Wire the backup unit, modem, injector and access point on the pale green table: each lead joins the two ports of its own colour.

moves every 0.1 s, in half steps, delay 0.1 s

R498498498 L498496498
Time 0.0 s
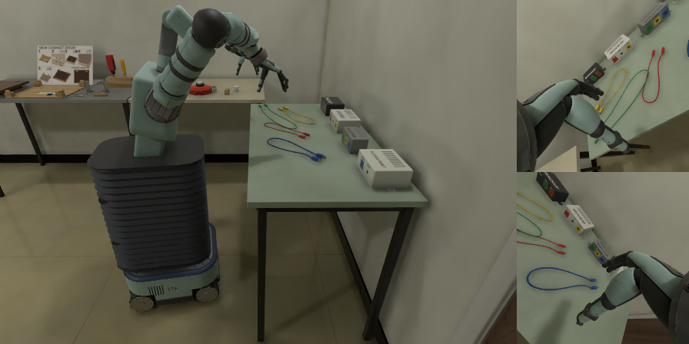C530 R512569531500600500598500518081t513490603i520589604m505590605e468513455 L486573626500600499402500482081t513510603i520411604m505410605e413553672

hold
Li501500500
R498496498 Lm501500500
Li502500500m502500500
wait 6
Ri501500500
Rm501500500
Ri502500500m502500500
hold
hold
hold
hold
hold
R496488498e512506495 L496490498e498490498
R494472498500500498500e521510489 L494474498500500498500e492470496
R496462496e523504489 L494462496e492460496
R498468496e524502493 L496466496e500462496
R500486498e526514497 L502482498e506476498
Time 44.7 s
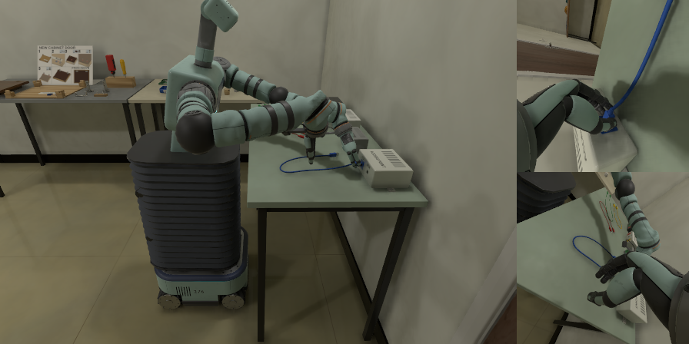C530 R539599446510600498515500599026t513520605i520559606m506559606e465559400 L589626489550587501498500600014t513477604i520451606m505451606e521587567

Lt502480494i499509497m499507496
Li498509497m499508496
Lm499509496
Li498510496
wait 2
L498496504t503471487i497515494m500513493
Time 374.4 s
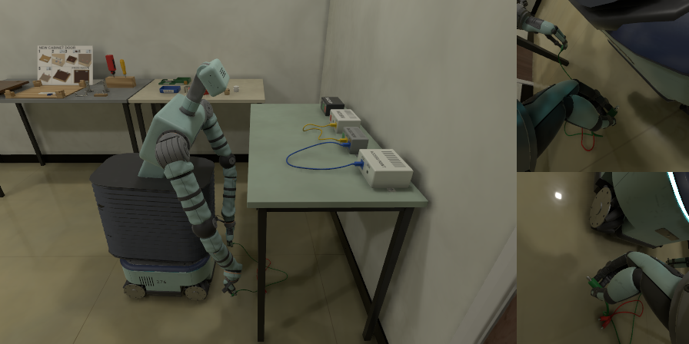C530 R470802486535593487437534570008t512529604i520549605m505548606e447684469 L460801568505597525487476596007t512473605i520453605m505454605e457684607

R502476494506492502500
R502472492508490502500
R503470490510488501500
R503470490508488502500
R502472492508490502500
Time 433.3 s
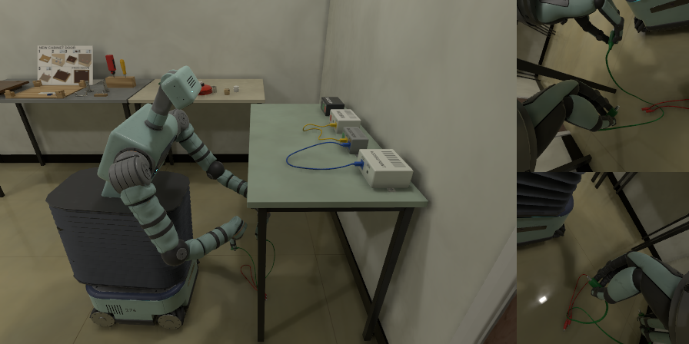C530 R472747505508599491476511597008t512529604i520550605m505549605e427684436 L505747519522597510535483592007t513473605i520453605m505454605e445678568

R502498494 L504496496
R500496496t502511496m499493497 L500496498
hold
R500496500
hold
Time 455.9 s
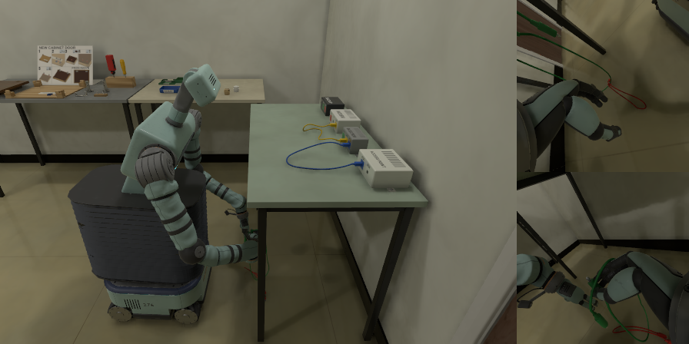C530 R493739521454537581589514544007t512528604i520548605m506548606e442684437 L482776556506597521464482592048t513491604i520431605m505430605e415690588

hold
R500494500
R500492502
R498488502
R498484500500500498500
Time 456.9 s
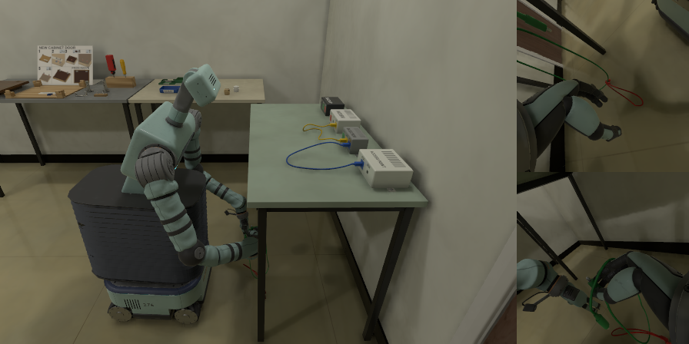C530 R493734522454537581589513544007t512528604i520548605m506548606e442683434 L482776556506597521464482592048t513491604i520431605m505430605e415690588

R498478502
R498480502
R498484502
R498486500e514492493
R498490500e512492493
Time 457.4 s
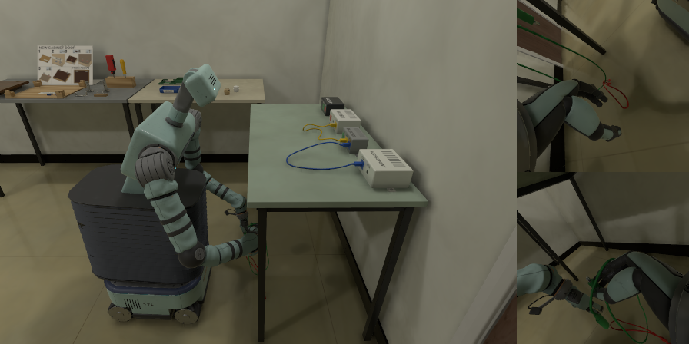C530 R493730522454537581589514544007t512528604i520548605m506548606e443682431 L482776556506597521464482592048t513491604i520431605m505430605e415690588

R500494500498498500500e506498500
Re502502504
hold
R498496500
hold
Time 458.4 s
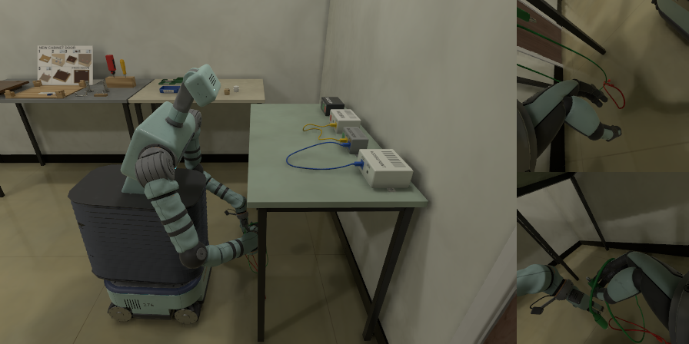C530 R493729522453538580588514545007t512528604i520548605m506548606e445681430 L482776556506597521464482592048t513491604i520431605m505430605e415690588

hold
hold
hold
hold
R498496500
R494496500 L496496500 B502500500
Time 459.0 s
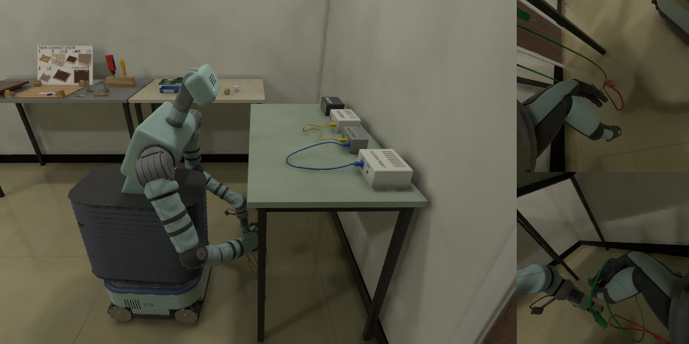C530 R493729522453538580588514545007t512528604i520548605m506548606e445681430 L482776556506597521464482592048t513491604i520431605m505430605e415690588

R490496501 L490496501 B504500500
R486498501 L486498499 B507500500
R482498499 L482498499 B509500500
R478498499 L478498499 B511501500
R472496500 L474498501 B512501500
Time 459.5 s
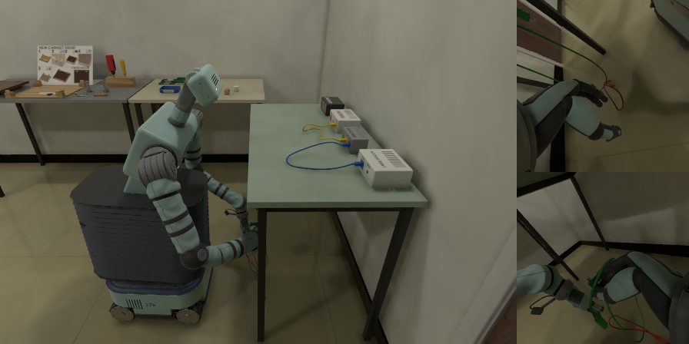C530 R493729522454538580588514545007t512528604i520548605m506548606e446681428 L482776556506597521464482592048t513491604i520431605m505430605e415689588

R470496500 L472496502 B513500500
R470496500 L470496500 B514500500
R470496500 L470498500 B515500499
R470496502 L470498500 B515501499
R470498502 L470498500 B515501500
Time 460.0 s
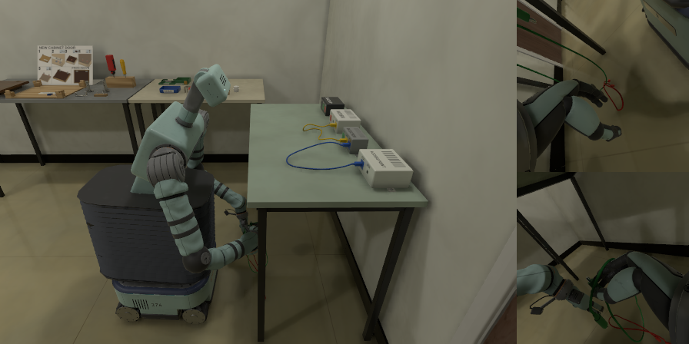C530 R492729522454538580589514544007t512528604i520548605m506548606e449681425 L482776556507597521464482592048t513491604i520431605m505430605e416688589

R472496502 L472496502 B514500500
R476496499e492498492 L476496501 B512500500
R478496499e494498492 L478498499 B510500500
R480496501e494500496 L484498499 B508500500
R488496501e494500498 L488498501 B506500500
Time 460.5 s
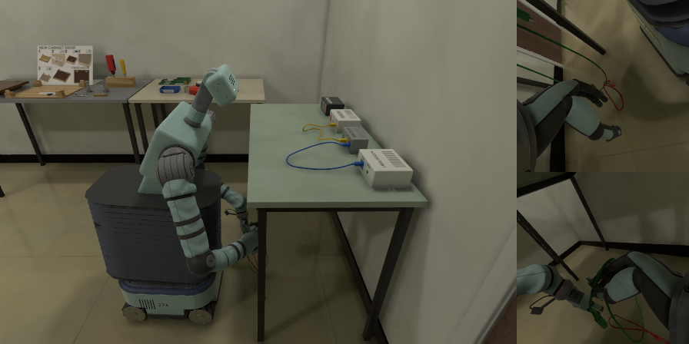C530 R493729522454538580588514544007t512528604i520548605m506548606e452681422 L482776556507597521464482592048t513491604i520431605m505430605e417687589

R494496500e496500500 L492496500 B504501500
R496496500e500500502
Re500500502
hold
hold
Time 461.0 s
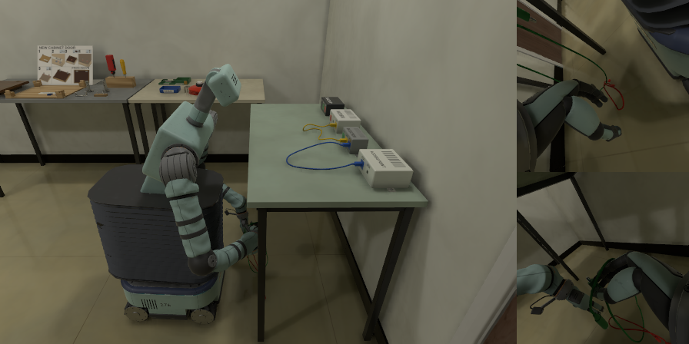C530 R493729522454538580588514545007t512528604i520548605m506548606e453681422 L482776556507597521464482592048t513491604i520431605m505430605e418686589

hold
hold
Lt500496500i500504500m500503500
R498494500 L502498498t500494500i500505500m500505500
R498492500 L506498494500498502500i500505500
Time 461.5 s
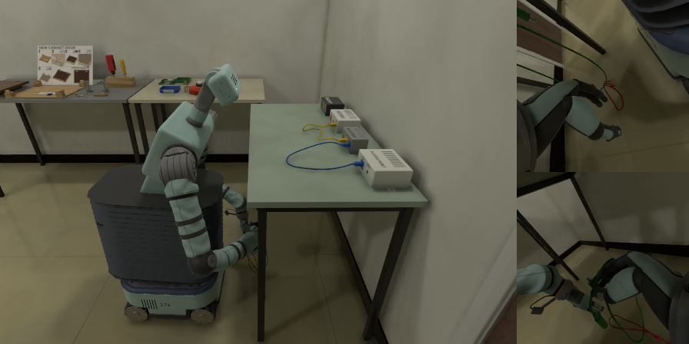C530 R493729522454538580588514545007t512528604i520548605m506548606e453681422 L482776556506597521464482592047t513490604i520431605m505431605e418686589

R500492500 L508500492502496504500t500495500i500505500m500505500e518506497
R500490500 L509500489502496506500t500499500i500501500m500501500e522506501
R500490500 L511500489500496506500t500495500i500502500m500502500e524506499
R500490500 L511500489500496504500t500501500i500500501m501500500e522504493
R498490500 L509500489502496504500t500496500i500502500m500502500
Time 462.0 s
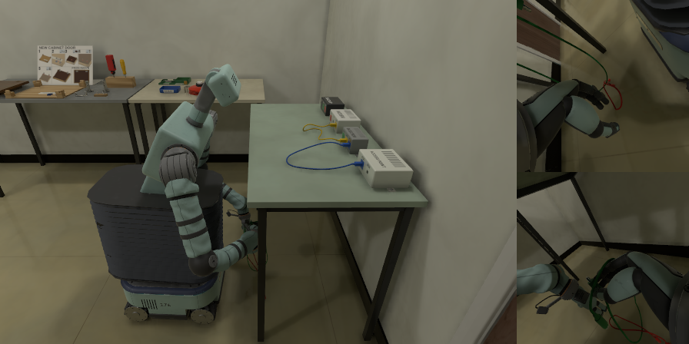C530 R493727522454538580588514545007t512528604i520548605m506548606e454680421 L485777554502597522462480590035t513484604i520437605m505436605e422688589

R498490500 L511500489502498506500t499500500i500501500
R500490500 L511500489502498506500t500497500i500502500e524506497
R500490500 L509500489500496504500t500501500i500501500e522504503
R498492500502502500500 L508500492500496504500i500500501e520504501
R498492500 L506498496i500499500e516502499
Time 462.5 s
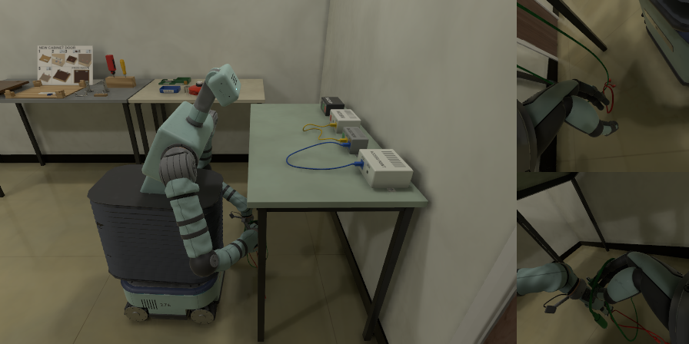C530 R493726522454538580588514545007t512528604i520548605m506548606e455679420 L487778551497597524461477589031t513482604i520439605m505438605e427689587

R500494500500500500500 L504498498
hold
hold
R498496500
hold
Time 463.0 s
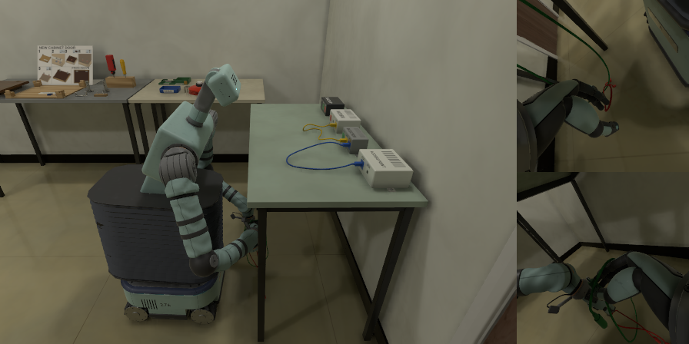C530 R493725522454537581589514544007t512528604i520548605m506548606e455679420 L488778550495597524460476589033t513483604i520438605m505438605e429689587

hold
hold
L500496498500500502500
L502496496498502504500
L506498492496506506500
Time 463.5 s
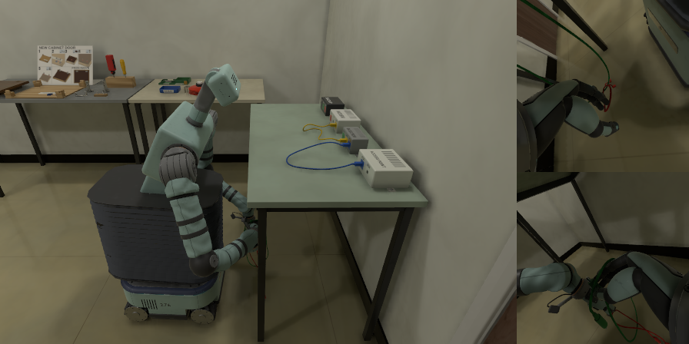C530 R493725522454537581589514544007t512528604i520548605m506548606e455679420 L488778550494597524461476589033t513483604i520438605m505438605e429689587

L509500489496508506500
L509500487494510508500
L509498485495510510500
L511498487495512512500
L511498487495512512500
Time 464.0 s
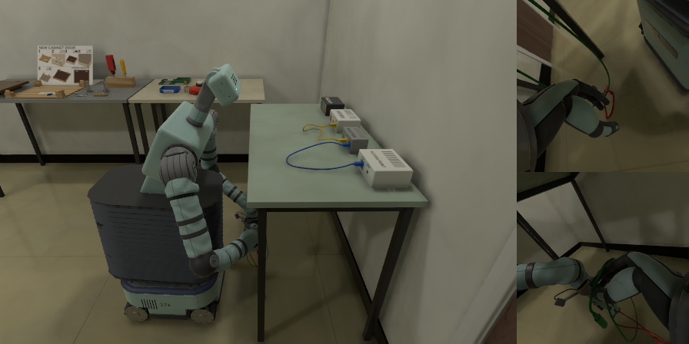C530 R493725522454537581589514544007t512528604i520548605m506548606e455679420 L491778547488597521470477593033t513483604i520438605m505438605e436690586

L511498485495512510500
L511498485495510510500
L509496489497508510500
L506496492498506508500
L504500496498504504500
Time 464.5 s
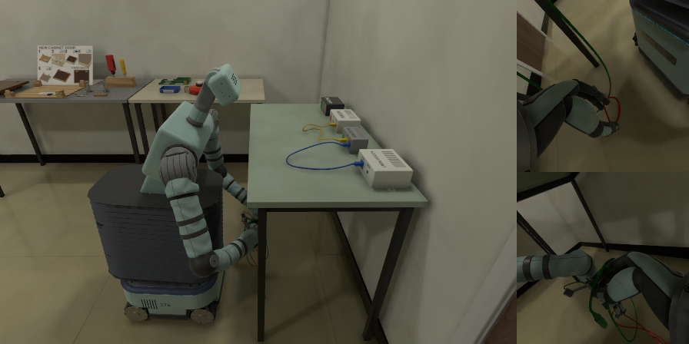C530 R493725522454537581589514544007t512528604i520548605m506548606e455679420 L494779543480596518482478596033t513483604i520438605m505438605e447690584

L502502498
L498506500
L496508502
L496510502
L496512502
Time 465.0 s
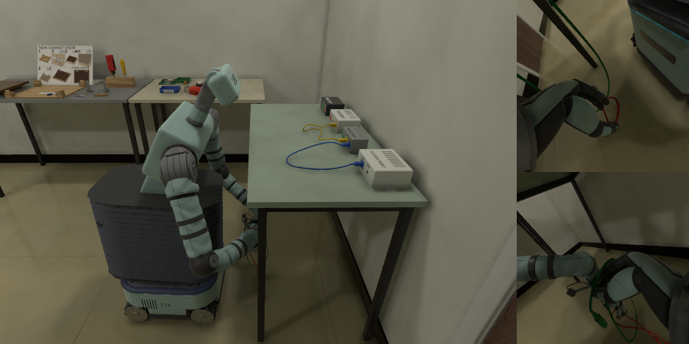C530 R493725522454537581589514544007t512528604i520548605m506548606e455679420 L493781543479596518483479596033t513483604i520438605m505438605e449689583

L498514504
L498514504
L496512502
L496512502
L496514504
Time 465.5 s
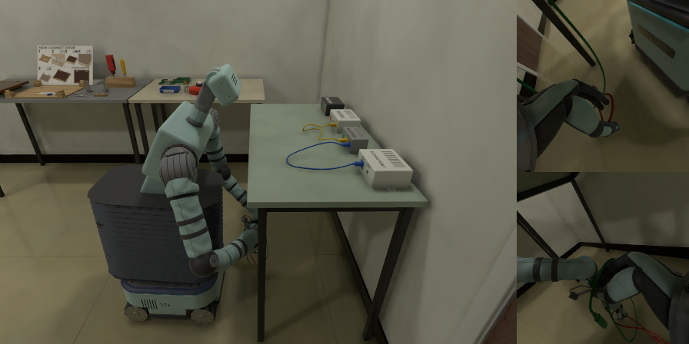C530 R493725522454537581589514544007t512528604i520548605m506548606e455679420 L493786544479596518483479596033t513483604i520438605m505438605e452689581

L496514504
L496512502
L496512502
L496512502
L496512504
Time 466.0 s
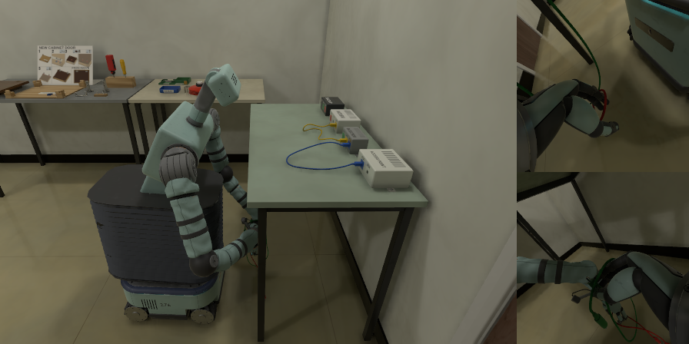C530 R493725522454537581589514544007t512528604i520548605m506548606e455679420 L492790545479596518483479596033t513483604i520438605m505438605e455689578

L496512504500502500500
L498510502
L498506500
L498500500
hold
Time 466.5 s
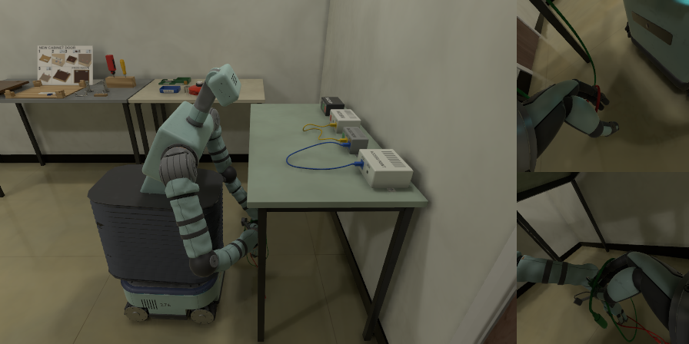C530 R493725522454537581589514544007t512528604i520548605m506548606e455679420 L491794545479596518484479596033t513483604i520438605m505438605e460688575

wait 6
Lt500495500i500505500m500505500
hold
Li500505500
Lt500496500i500506500m500505500
Lt500496500i500505500m500505500
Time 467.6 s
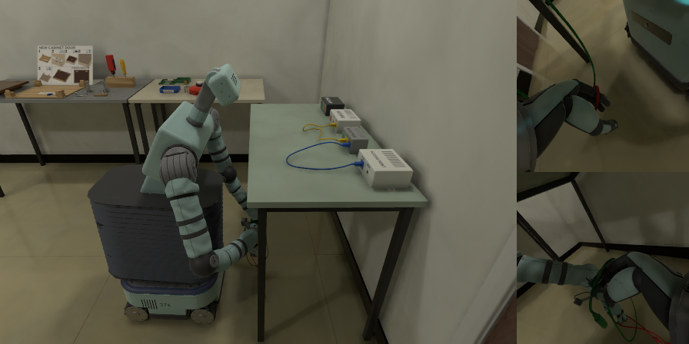C530 R493725522454537581589514544007t512528604i520548605m506548606e455679420 L491794545479596518484479596024t513479604i520442605m505442605e460688575

Li500506500
Lt500496500i500506500m500505500
Lt500496500i500506500m500505500
Lt500496500i500506500m500505500
Lt500496500i500506500m500505500
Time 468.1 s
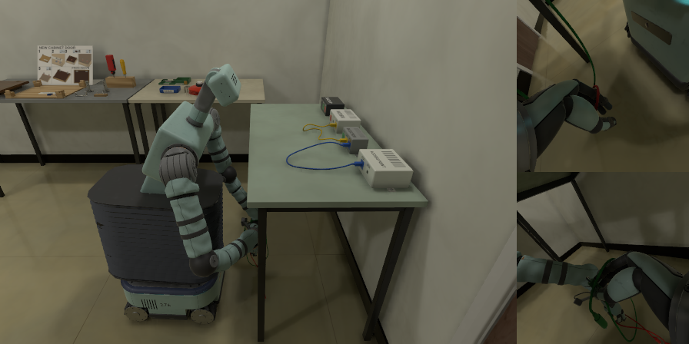C530 R493725522454537581589514544007t512528604i520548605m506548606e455679420 L491794545479596518484479596012t513474604i520451606m505449605e460688575

Lt500496500i500506500m500505500
Lt500496500m500505500
Lt500495500m500505500
Lt500495500
Lt500495500
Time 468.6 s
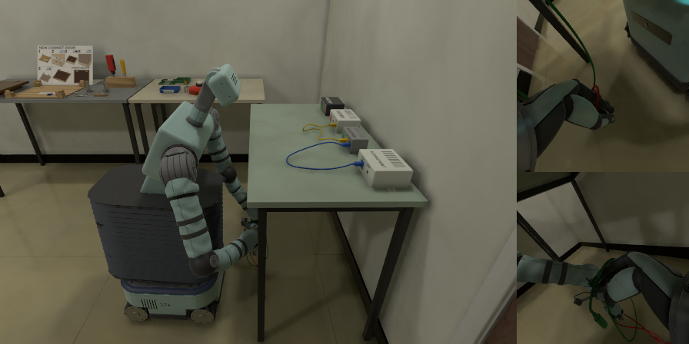C530 R493725522454537581589514544007t512528604i520548605m506548606e455679420 L491794545479596518484479596000t513468605i520458606m505456605e460688575

Lt500498499i499502499m500501499
Lt500493497i499504498m500504498
hold
Lt500496499i499502499m500502499
hold
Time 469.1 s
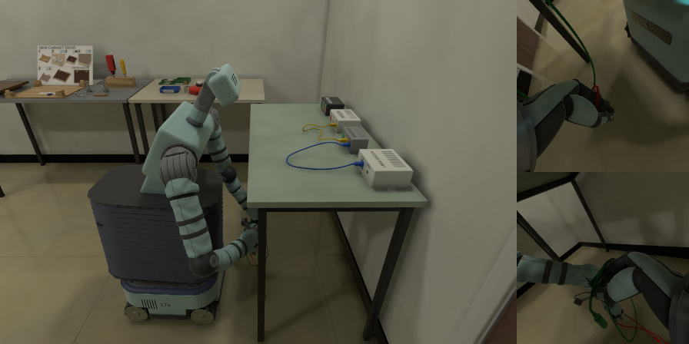C530 R493725522454537581589514544007t512528604i520548605m506548606e455679420 L491794545479596518484479596000t513465604i520459605m506459605e460688575

hold
R498502500 L500492502
R498508500500502500500 L498488502500500498500
R498514498500504500500 L498482502498498496500i500505499
R496522496500504500500 L500476504498498494500t501492497i499507498m499504498
R496530496500504500500 L498472506498500494500t501488496i498509497m499506498
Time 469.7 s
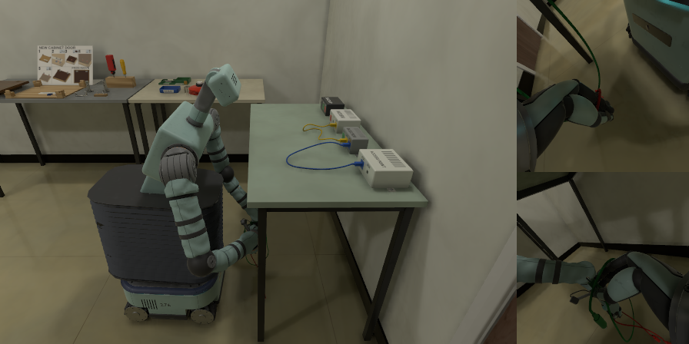C530 R493728522455537582589514543007t512528604i520548605m506548606e453680421 L492792546481597517483480596000t513465604i520459605m506459605e456689577

R496532496500506500500 L496470506498500494500t501490496i497507497
R496532496498506500500 L496470504498500494500
R496534494498506498500 L498470506498500494500t501490496
R496534494500506498500 L498470506498500494500
R496532496500506500500 L498470504498500494500
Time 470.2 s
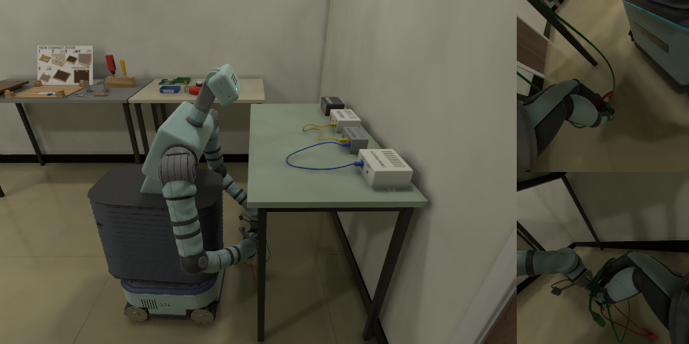C530 R492738521460537584591514538007t512528604i520548605m506548606e445685427 L491784547486598515482483597000t512464604i520461605m505460605e446689585

R496532496500506500500 L498470504498498494500
R496532494 L498472506498498494500
R498528494498504500500 L498472506498500494500
R498524496498506500500 L498472506498500494500
R498516498 L495470510496498494500
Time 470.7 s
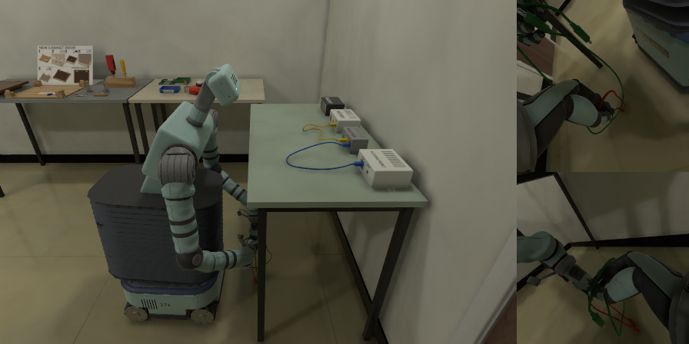C530 R491747519463537585593514534007t512528604i520548605m506548606e440688434 L491777549492599513480486597000t512464604i520460605m505460605e439689590

R496510496500504498500 L493468514496498494500
R496506496 L493464516496496494500
R498504496500502500500 L491462519496496494500
R498506496498504500500 L491462521496496492500
R496506498 L491462519496496492500
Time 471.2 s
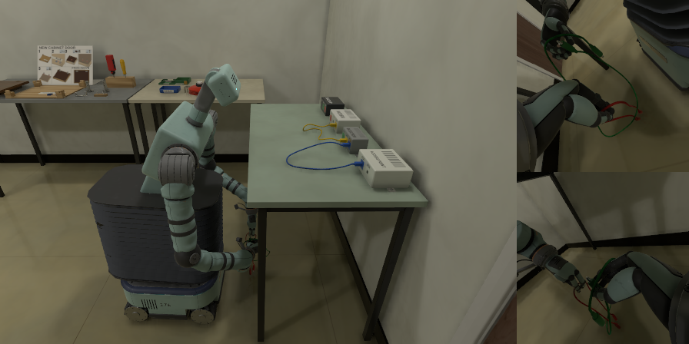C530 R491751518466537586594514531007t512528604i520548605m506548606e437689438 L490768553497600509477491597000t512464604i520460605m505460605e431687597

R496504498500502500500 L491462521496496492500
R498504496500504500500 L491462519496496492500
R498504496500504500500 L491464519496496492500
R498504496 L491464519496496492500
R496504496500502500500 L491464519496496494500e473486516
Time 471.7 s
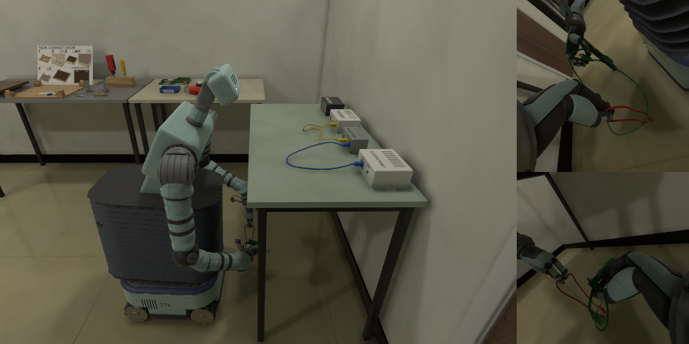C530 R490753518469537587595514528007t512528604i520548605m506548606e436689439 L488758558505600505472497596000t512464604i520460605m505460605e422683603

R498502498 L493464518496496494500
R498500498500502500500 L495466518496496494500
L497468518496496494500
L499466520494494494500
R500498500 L501464520494494494500
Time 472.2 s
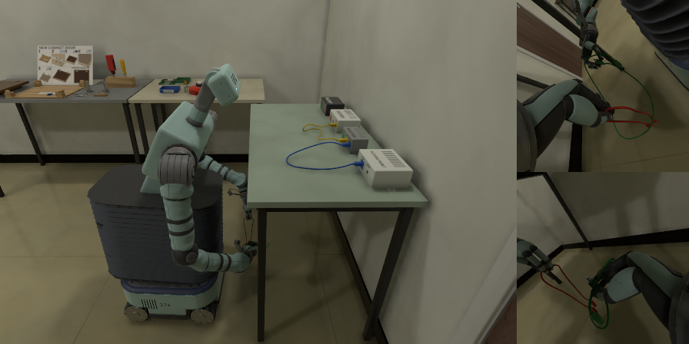C530 R490754517470537588595514527007t512528604i520548605m506548606e435689440 L487749563510600501468502595000t512464604i520460605m505460605e415678608

L501464522494494496500
L501464522494494496500
L499464522494494494500e485484515
L499462520494496494500e483484513
L501462522494496494500
